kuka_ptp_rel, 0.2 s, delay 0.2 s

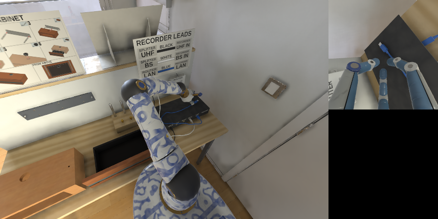R joints -6 60 -61 104 -108 -19 -14, 465 -434 912, 14 -63 -77, -18 75 -64, 21, tips 0 -18 146, 16 9 147, -16 9 147. Torso joints 546. Base. Camera 5 107 1568, 55 -37 -75, -55 -83 0

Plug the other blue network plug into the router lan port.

PTP_REL {A1 -0.59, A2 3.32, A3 -1.41, A4 -1.06, A5 -0.45, A6 -0.52, A7 4.72}
GRIP(21.6)
